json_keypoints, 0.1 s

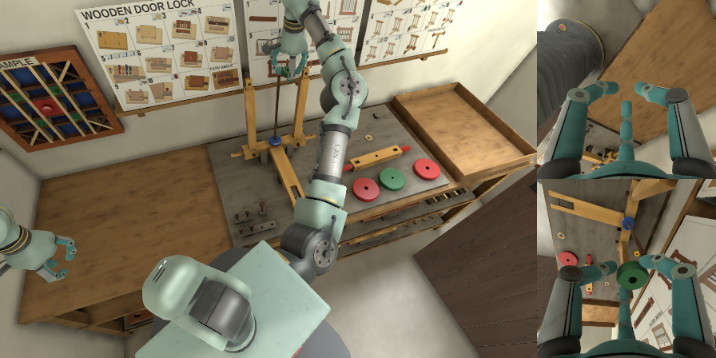R 467 -589 1253, 6 -5 -100, 76 -65 8, 42, tips 0 -24 144, 30 12 145, -29 12 146. L 474 231 1074, 0 0 -100, 71 71 0, 27, tips 0 22 146, 19 -11 146, -19 -11 146. Base. Camera -39 -3 1780, 40 -40 -83, -69 -72 2
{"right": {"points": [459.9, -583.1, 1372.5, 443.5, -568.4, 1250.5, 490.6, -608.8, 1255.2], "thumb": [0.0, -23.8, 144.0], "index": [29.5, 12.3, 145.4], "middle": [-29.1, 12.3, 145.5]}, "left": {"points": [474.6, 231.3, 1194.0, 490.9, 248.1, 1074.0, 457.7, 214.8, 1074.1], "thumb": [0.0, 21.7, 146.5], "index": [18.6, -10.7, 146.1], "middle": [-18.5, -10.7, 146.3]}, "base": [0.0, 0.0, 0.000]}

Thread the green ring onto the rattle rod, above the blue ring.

{"right": {"points": [474.3, -572.3, 1372.8, 462.4, -562.6, 1251.4, 498.2, -593.3, 1254.7], "thumb": [0.0, -23.7, 144.1], "index": [18.4, 10.2, 142.4], "middle": [-17.9, 10.2, 142.5]}, "left": {"points": [474.6, 231.6, 1194.0, 490.9, 248.3, 1074.0, 457.6, 214.9, 1074.0], "thumb": [0.0, 21.8, 146.4], "index": [18.2, -10.4, 146.0], "middle": [-18.0, -10.4, 146.3]}, "base": [0.1, 0.2, 0.000]}
